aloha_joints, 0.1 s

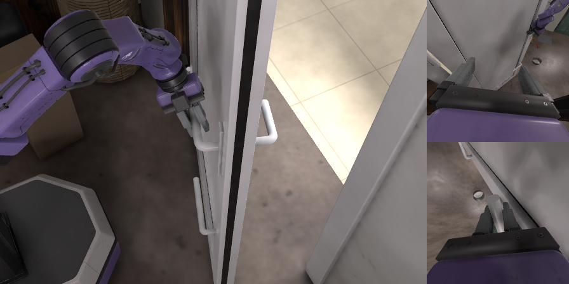R joints 140 12 21 114 85 67 -20, 488 -265 971, 19 -51 -84, 91 -23 35, 24. L joints 126 98 75 109 -20 -76 142, 475 343 1219, 47 -77 -42, -88 -45 -17, 94. Torso joints 784. Camera 178 -910 2119, 24 45 -86, 89 -45 2
[2.204, 1.712, 1.306, 1.898, -0.342, -1.334, 2.476, 1.00, 2.439, 0.207, 0.375, 1.987, 1.489, 1.171, -0.352, 0.26, 0.784]

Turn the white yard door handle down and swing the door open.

[2.204, 1.712, 1.307, 1.898, -0.343, -1.333, 2.478, 1.00, 2.549, 0.297, 0.447, 2.199, 1.501, 1.142, -0.131, 0.00, 0.784]
